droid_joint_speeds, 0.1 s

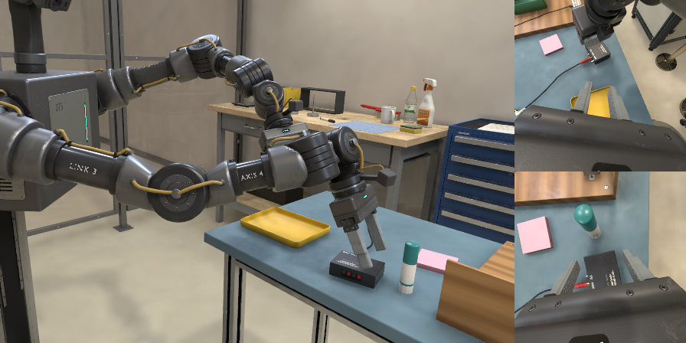R joints 72 5 -13 42 -46 -91 81, 794 -267 59, 38 -25 -89, -55 -84 0, 79. L joints 113 5 -115 76 -30 13 102, 668 -90 152, 35 -60 -72, -93 -33 -17, 30. Torso joints 625. Camera 554 -977 410, 2 96 -27, 100 -1 4

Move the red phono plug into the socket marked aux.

[0.26, -0.11, 0.41, 0.03, -0.35, -0.47, 0.12, 0.28, 0.00, -0.01, 0.00, -0.01, 0.00, 0.01, 0.00, 0.73, -0.003]
